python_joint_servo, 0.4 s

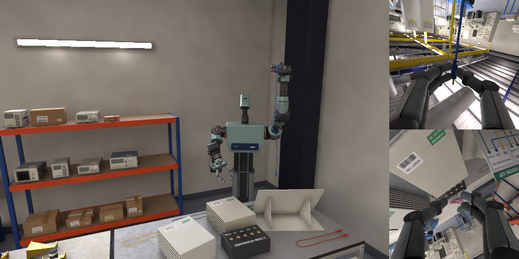R joints 38 -1 102 25 -108 -78, 625 -136 312, 45 42 -79, -15 91 39, 24, tips 0 -21 145, 12 20 146, -12 20 146. L joints 120 1 62 22 -90 -86, 576 162 1022, 93 -36 3, 36 93 -6, 5, tips 0 11 144, 12 -11 146, -12 -11 146. Torso joints 823. Base. Camera 2079 -95 939, -97 -17 -19, -16 99 -2
right.servo_j([0.659, -0.015, 1.782, 0.437, -1.889, -1.356])
right.gripper.move(0.024)
right.move_thumb(0.000, -0.021, 0.145)
right.move_index(0.012, 0.020, 0.146)
right.move_middle(-0.012, 0.020, 0.146)
left.servo_j([2.097, 0.016, 1.076, 0.377, -1.566, -1.508])
left.gripper.move(0.005)
left.move_thumb(0.000, 0.011, 0.144)
left.move_index(0.012, -0.011, 0.146)
left.move_middle(-0.012, -0.011, 0.146)
torso.move(0.823)
base.move(0.000, 0.000, 0.000)

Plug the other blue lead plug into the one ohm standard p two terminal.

right.servo_j([0.650, -0.014, 1.788, 0.431, -1.902, -1.364])
right.move_thumb(0.000, -0.021, 0.146)
right.move_index(0.012, 0.020, 0.147)
right.move_middle(-0.012, 0.020, 0.147)
left.servo_j([1.975, -0.066, 1.093, 0.470, -1.322, -1.525])
left.gripper.move(0.000)
left.move_thumb(0.000, -0.009, 0.133)
left.move_index(0.012, 0.010, 0.135)
left.move_middle(-0.012, 0.007, 0.137)
